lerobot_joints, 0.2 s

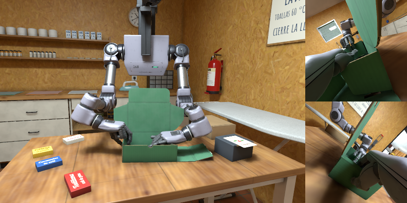R joints 26 -1 79 63 -100 -79, 514 -67 52, -2 42 -91, -7 90 43, 12, tips 15 34 123, 22 61 125, 5 61 125, -12 44 57, -28 40 51. L joints 21 3 77 67 -91 -71, 503 86 10, -8 -47 -88, -20 87 -45, 0, tips 51 -97 85, 23 -78 125, 5 -67 126, -13 -67 122, -44 -122 86. Torso joints 458. Base. Camera 1299 66 380, -98 -2 -17, -2 100 2
{"right_j1.pos": 26.0, "right_j2.pos": -0.8, "right_j3.pos": 79.5, "right_j4.pos": 63.0, "right_j5.pos": -100.4, "right_j6.pos": -78.6, "right_grip.pos": 12, "right_thumb_x.pos": 14.5, "right_thumb_y.pos": 34.2, "right_thumb_z.pos": 123.4, "right_index_x.pos": 21.7, "right_index_y.pos": 60.9, "right_index_z.pos": 125.1, "right_middle_x.pos": 5.0, "right_middle_y.pos": 61.1, "right_middle_z.pos": 125.1, "right_ring_x.pos": -11.9, "right_ring_y.pos": 44.5, "right_ring_z.pos": 57.4, "right_little_x.pos": -27.7, "right_little_y.pos": 39.8, "right_little_z.pos": 51.1, "left_j1.pos": 21.1, "left_j2.pos": 2.5, "left_j3.pos": 77.5, "left_j4.pos": 66.8, "left_j5.pos": -90.9, "left_j6.pos": -70.7, "left_grip.pos": 0, "left_thumb_x.pos": 51.5, "left_thumb_y.pos": -96.9, "left_thumb_z.pos": 85.1, "left_index_x.pos": 23.3, "left_index_y.pos": -77.9, "left_index_z.pos": 125.1, "left_middle_x.pos": 5.0, "left_middle_y.pos": -67.4, "left_middle_z.pos": 125.6, "left_ring_x.pos": -12.6, "left_ring_y.pos": -67.2, "left_ring_z.pos": 121.6, "left_little_x.pos": -44.2, "left_little_y.pos": -121.9, "left_little_z.pos": 85.6, "t1.pos": 458.1, "forward.pos": 0.0, "left.pos": 0.0, "turn_left.pos": 0.0}

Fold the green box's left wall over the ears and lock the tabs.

{"right_j1.pos": 25.6, "right_j2.pos": 1.2, "right_j3.pos": 78.4, "right_j4.pos": 68.1, "right_j5.pos": -99.3, "right_j6.pos": -79.0, "right_grip.pos": 0, "right_thumb_x.pos": 19.3, "right_thumb_y.pos": 65.1, "right_thumb_z.pos": 109.1, "right_index_x.pos": 20.8, "right_index_y.pos": 44.5, "right_index_z.pos": 118.5, "right_middle_x.pos": 5.0, "right_middle_y.pos": 48.2, "right_middle_z.pos": 118.8, "right_ring_x.pos": -11.9, "right_ring_y.pos": 43.3, "right_ring_z.pos": 56.5, "right_little_x.pos": -27.3, "right_little_y.pos": 39.1, "right_little_z.pos": 51.6, "left_j1.pos": 20.6, "left_j2.pos": 2.5, "left_j3.pos": 76.4, "left_j4.pos": 67.3, "left_j5.pos": -90.6, "left_j6.pos": -70.9, "left_grip.pos": 0, "left_thumb_x.pos": 52.4, "left_thumb_y.pos": -97.0, "left_thumb_z.pos": 84.9, "left_index_x.pos": 23.2, "left_index_y.pos": -78.0, "left_index_z.pos": 125.4, "left_middle_x.pos": 5.0, "left_middle_y.pos": -64.5, "left_middle_z.pos": 126.8, "left_ring_x.pos": -12.6, "left_ring_y.pos": -67.1, "left_ring_z.pos": 121.6, "left_little_x.pos": -44.5, "left_little_y.pos": -121.9, "left_little_z.pos": 85.5, "t1.pos": 457.5, "forward.pos": 0.0, "left.pos": 0.0, "turn_left.pos": 0.0}
